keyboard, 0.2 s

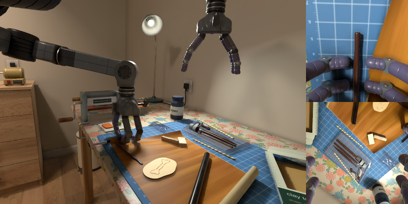R 201 10 621, 0 100 0, -97 0 23, 151, tips 22 -87 176, 22 87 176, -22 87 176, -22 -87 176. L -93 297 626, 0 100 0, 53 0 -85, 25, tips 22 22 156, 22 -22 156, -22 -22 156, -22 22 155. Camera 1047, 1 22 98, 100 -4 0

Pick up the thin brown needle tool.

-
